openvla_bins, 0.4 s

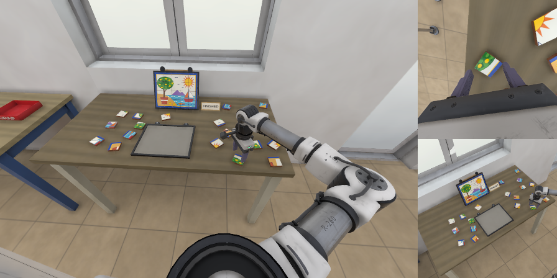R 142 70 746, 0 70 71, -37 -66 65, 66. Base. Camera 634, 0 -70 -71

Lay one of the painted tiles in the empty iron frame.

130 131 133 128 188 187 154 128 128 128
